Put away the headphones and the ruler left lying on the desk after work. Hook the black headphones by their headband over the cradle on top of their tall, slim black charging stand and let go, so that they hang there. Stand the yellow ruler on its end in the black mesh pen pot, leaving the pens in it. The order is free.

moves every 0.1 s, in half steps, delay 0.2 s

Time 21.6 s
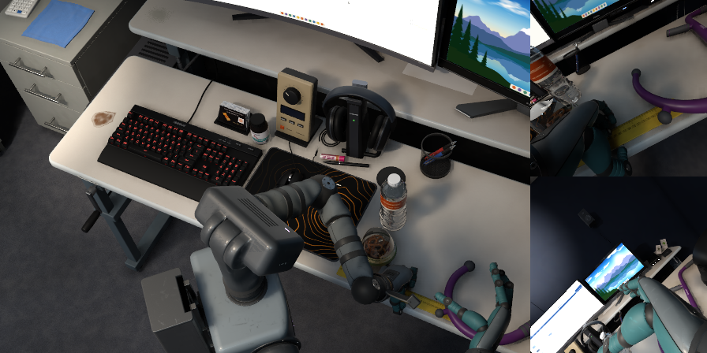C555 R557827404460508591591492541096t515488623i521606624m504606625r487607622l472604602e512872325 L536922442522597489454500411027t516482606i516424608m506457574r490460566l479461560e487865485

hold
Lt500495500i500505500
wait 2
L497502500i501505500
Li500505500
Lt500498500i500505500
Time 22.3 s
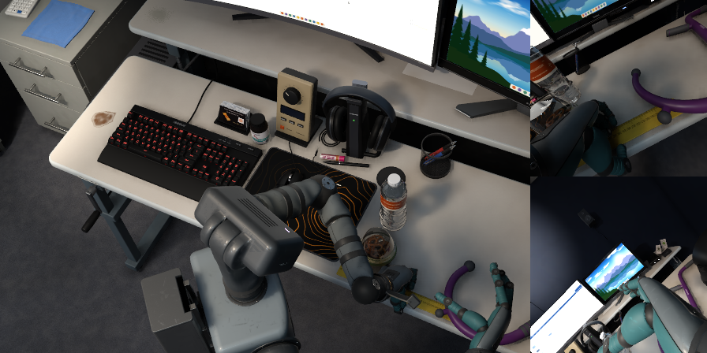C555 R557827404460508591591492541096t515488623i521606624m504606625r487607622l472604602e512872326 L536922442522597488454500411021t516479606i517429607m506457574r490460566l479461560e487865485

Lt501496500i501505500
Lt500499500i500501500
L499504501t500496499i501504498m500500499r500500499l500500499
L499504501t500493498i501508497m500500497r500500497l501500497
Lt501490497i502510495
Li502511495m500500497r500500497l501499497
Lm500500497r500500497l501500497
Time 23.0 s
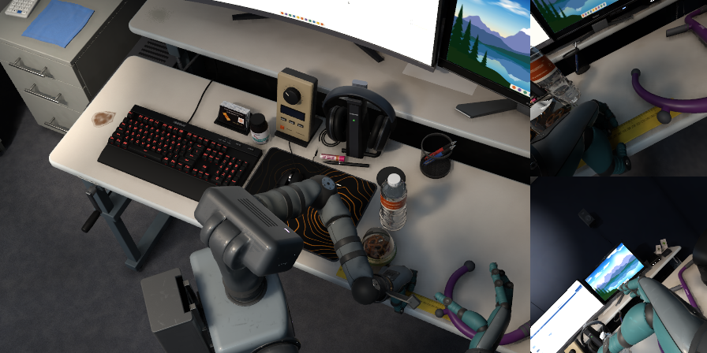C555 R557827404460508591591492541096t515488623i521606624m504606625r487607622l472604602e512872326 L536922442522597488453500411017t517477606i517432608m506457572r490460564l479461558e487865485

Lt500491497m500500497l500500498
Lm500500497r500500497l500500498
hold
Lm500500497r500499497l500499498
L496502501500498500500
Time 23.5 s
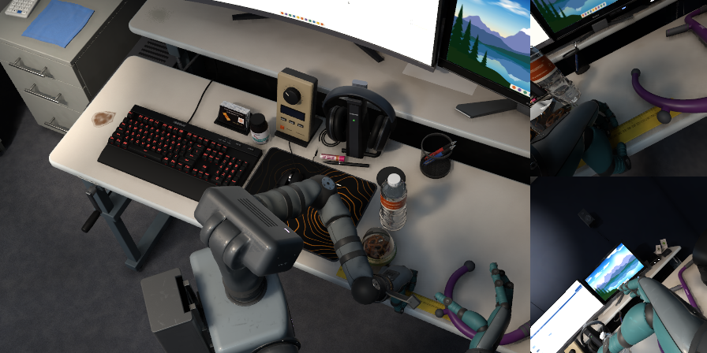C555 R557827404460508591591492541096t515488623i521606624m504606625r487607622l472604602e512872326 L536922442522597488453500411017t517476607i518432608m506457567r490460559l479461554e487865485

L494498497500494500500m500500497l500499498
L489496494501492499500m500499498r499499499
L486498494501490499500t500493497i501510496r499499499l500499499
L476498501500492500500t500496498i501506498m500499499l500499499
L463498510t500497498r500499499
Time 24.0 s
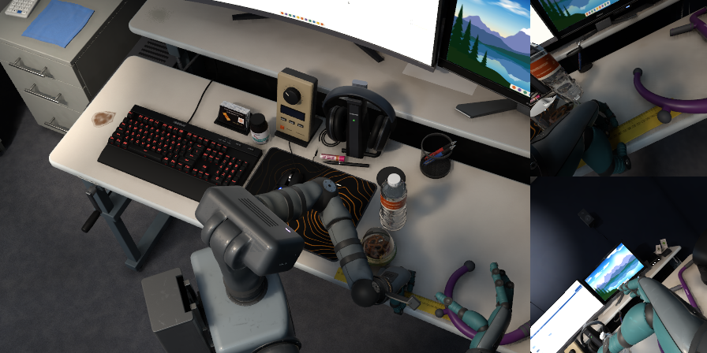C555 R558827404460508591591492541096t515488623i521606624m504606625r487607622l472604602e512872325 L535922441522597490458500409017t517476607i518432608m506456563r490458557l478459551e488866483

L451498518
L444500522i500505498r500499499
L447488522504502502500t498497498e481492526
L463468519510506502500e497480520
L480448514514510503500i501506498e517464509
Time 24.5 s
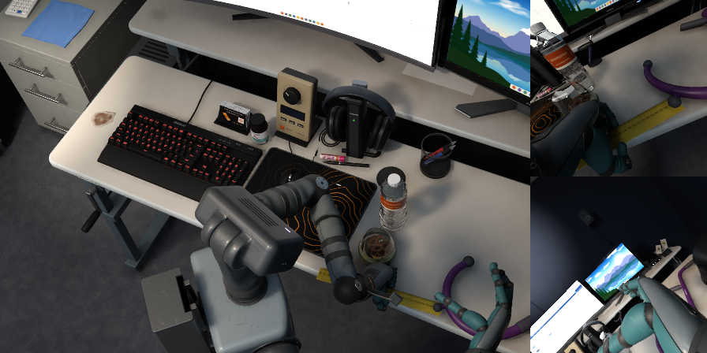C555 R557827404460508591591492541096t515488623i521606624m504606625r487607622l472604602e512872325 L523921445522597491459501409018t518476607i517432608m506455563r490457556l478458551e482867489

L493436507517514503500t499496498i501507497e550422500
L501428504520514503500t500495497i502508496e567390489
L505418509524516505500t500494497i502509496e559378483
L507404516527518508500t500492497i502510496e539374486
L509398524529520508500t500491496i501511495e517368492
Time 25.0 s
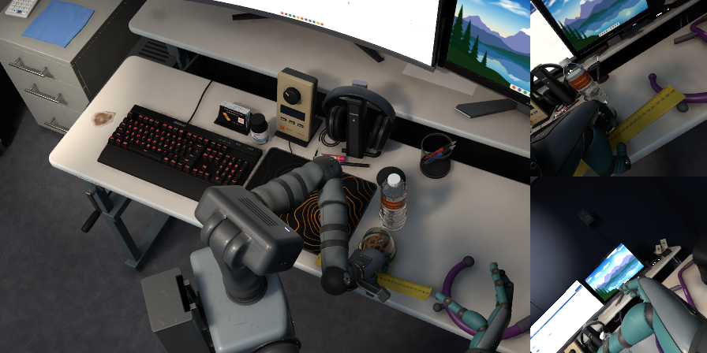C555 R558827404460507591591492541096t515488623i521606624m504606625r487607622l472604602e512872325 L521903449520598505448515416018t517476607i518432608m506455563r490457556l478458551e494845488

L515398530528522507500e496362490
L517402536528520507500t500493497i501510496e476360495
L517404542528520507500t500496498i501507498e455366496
L518402543528520507500t499497498i501506498e439380497
L517402542530520505500e435412506
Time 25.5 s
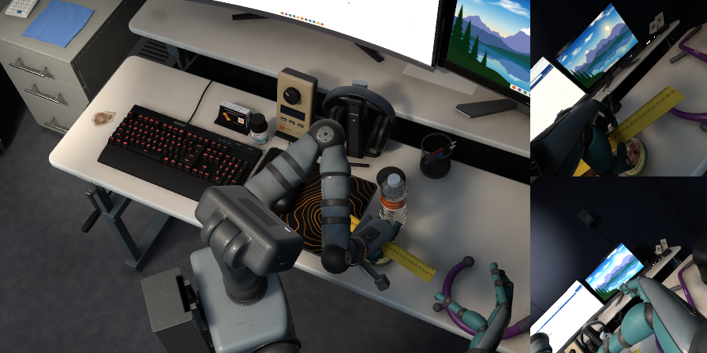C555 R557827404460507591591492541096t515488623i521606624m504606625r487607622l472604602e512872325 L525876458517595528431531434018t517476607i517432608m506455563r490457556l478458551e491808487

L518408543530520505500t499496498i501507497e434444518
L520416544530522505500t500495497i502508496e437462524
L521426546530522505500t500493497i502509496e444482531
L520438547530522505500t500492496i502510495
L520450550530522505500t500491496i501511495
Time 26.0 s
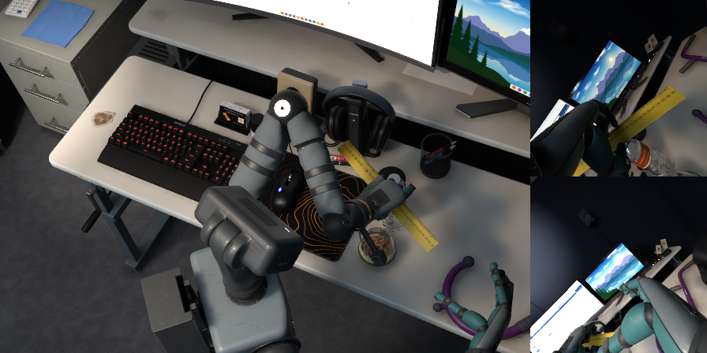C555 R557827404460508591591492541096t515488623i521606624m504606625r487607622l472604602e512872325 L531851471519585549419542460018t517476607i518432608m506455563r490457556l478458551e473792492

L520460550531522504500
L518474549532522505500e468520533
L520484550531522507500e472538540
L521496552530522505500e472554546
L521504552530522505500e472562546
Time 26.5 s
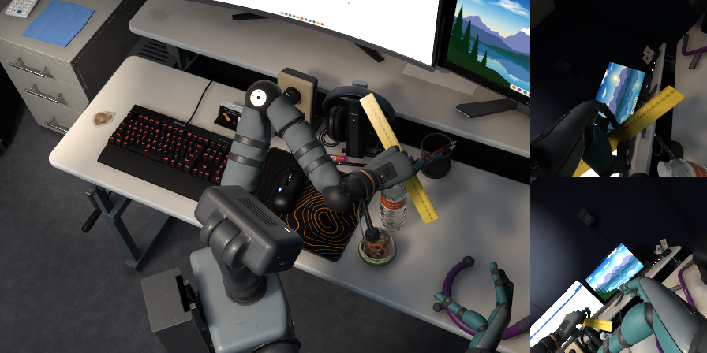C555 R557827404460508591591492541096t515488623i521606624m504606625r487607622l472604602e512872325 L538841485527569567411544491018t517476607i517432608m506455563r490457556l478458551e462796501

L520512553530522505500e470566542
L520518553530522505500e469568537
L521522554530524505500e465564530
L521522554530524505500e464560523
L521520554530522505500e467554517
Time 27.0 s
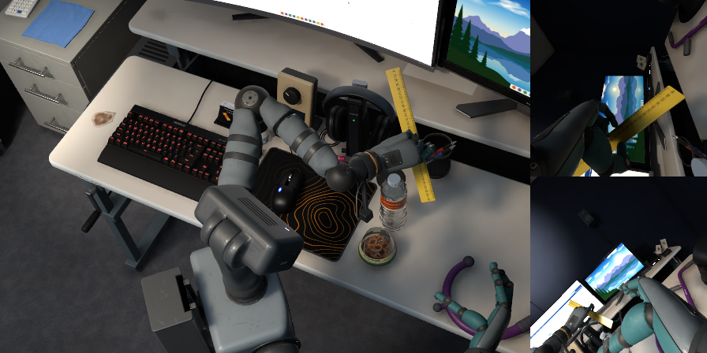C555 R557827404460508591591492541096t515488623i521606624m504606625r487607622l472604602e512872325 L545844501539551577410537521018t517476607i517432608m506455563r490457556l478458551e453814512

L521520554530522505500
L521520554530522505500
L521522554530522505500e479532506
L521522554530524505500e484528504
L521522554530524505500e496516501
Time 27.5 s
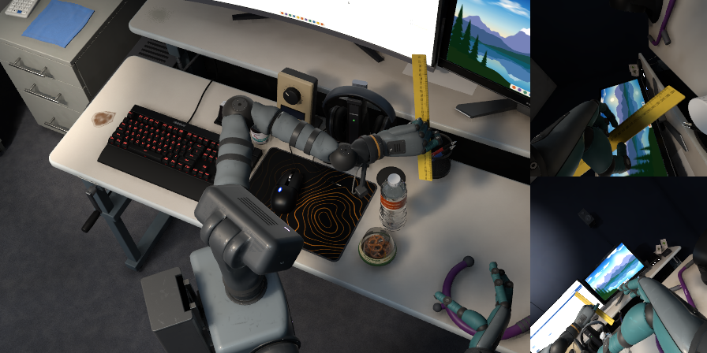C555 R557827404460508591591492541096t515488623i521606624m504606625r487607622l472604602e512872325 L552850516553531579415522548018t517476607i517432608m506455563r490457556l478458551e445825515

L521520552528522504500
L520518550527520505500
L516514543523518504500t499494497i501508497
L510510529516514502500t499497498i501505498
L504506516508506503500
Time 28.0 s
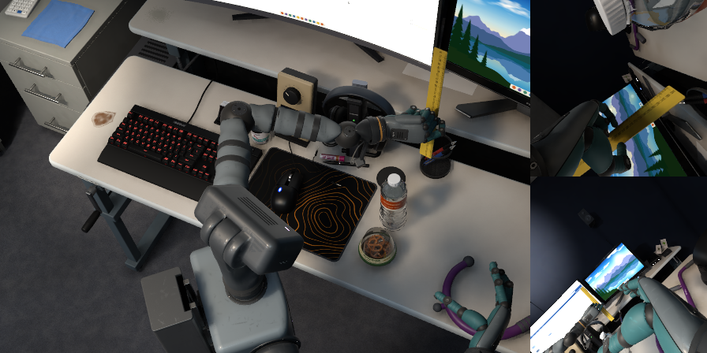C555 R557827404460508591591492541096t515488623i521606624m504606625r487607622l472604602e512872325 L559855531567514573426503568018t517476607i517432608m506455563r490457556l478458551e444829515

L500500503504502502500
Li501506498
hold
hold
hold
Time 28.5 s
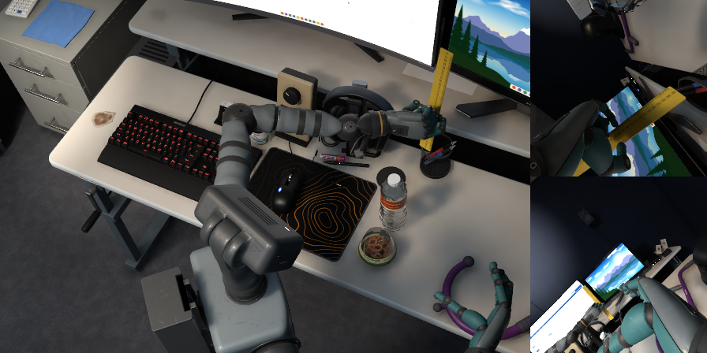C555 R557827404460508591591492541096t515488623i521606624m504606625r487607622l472604602e512872325 L559856533569512571428499570018t517476607i517432608m506455563r490457556l478458551e444831515

hold
L497498494
hold
L499498496
hold
hold
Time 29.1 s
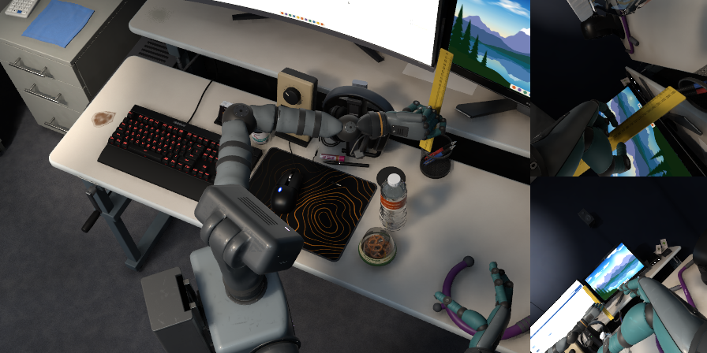C555 R557827404460508591591492541096t515488623i521606624m504606625r487607622l472604602e512872325 L559856532569512571428499570018t517476607i517432608m506455563r490457556l478458551e444831515

L499502499504500496500
L499510499509500492500
L500520500513502488500
L500526500517502484500
L500538497513502485500
L497548494509502489500
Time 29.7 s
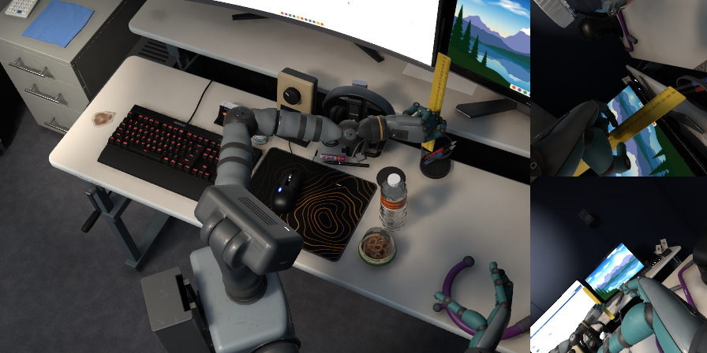C555 R557827404460508591591492541096t515488623i521606624m504606625r487607622l472604602e512872325 L560859533570501571429499570018t517476607i517432608m506455563r490457556l478458551e445836515

L496554496
L497558494
L496560496503500500500
L496560496
L496556496501500499500e529520492
